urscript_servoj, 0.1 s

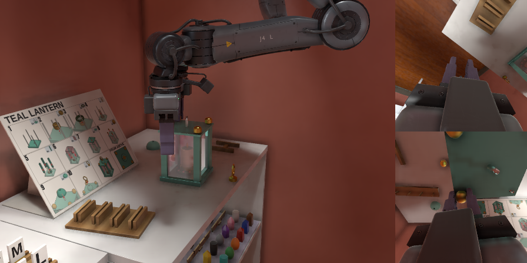R joints -18 -6 -20 101 71 -78 131, 276 -167 187, 1 0 -100, 7 100 0, 25. L joints -38 -5 4 125 27 -87 -21, 201 290 244, 0 0 -100, 22 -98 0, 24. Torso joints 786. Base. Camera 14 1056 522, 15 -94 -30, -99 -16 0
servoj([-0.3135, -0.1057, -0.3504, 1.7713, 1.2458, -1.3583, 2.2812]) # right
rq_move(187) # right
servoj([-0.6624, -0.0880, 0.0681, 2.1858, 0.4761, -1.5145, -0.3618]) # left
rq_move(191) # left
set_torso([0.786])
set_base([0.000, 0.000, 0.0000])

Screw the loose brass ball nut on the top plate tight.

servoj([-0.3110, -0.1283, -0.3363, 1.7658, 1.2742, -1.3420, 2.4438]) # right
rq_move(218) # right
set_base([0.000, 0.000, -0.0005])
